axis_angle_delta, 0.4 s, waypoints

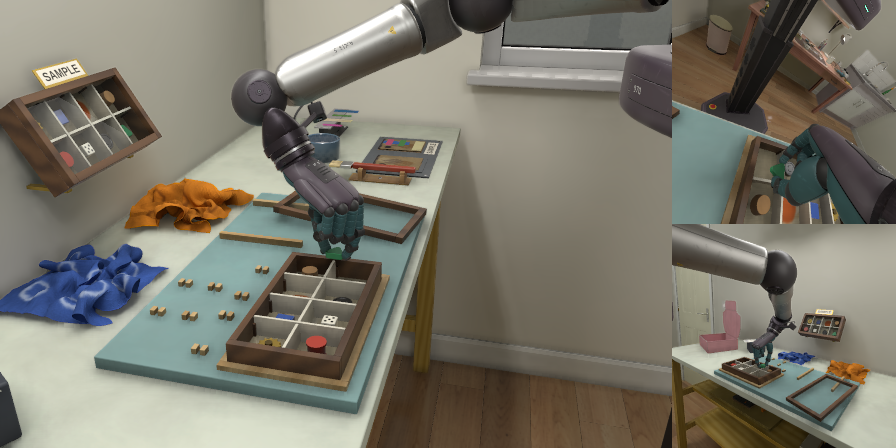R 489 -167 908, 0 0 -100, -76 65 0, 10, tips 15 29 124, 15 64 125, 7 44 65, -10 41 58, -21 41 53. Base. Camera 603 631 1309, -13 -90 -41, -99 14 -1

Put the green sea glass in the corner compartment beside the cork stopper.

position: -2.0 0.7 -2.1; rotation: 0.01 -0.01 -1.00 24.1; gripper: 0.0; thumb: 0.1 0.7 -0.2; index: 0.1 -0.7 -0.2; middle: 0.0 0.0 0.0; ring: 0.0 0.0 0.0; little: 0.0 0.0 0.0
base: 0.0 0.0 0.0
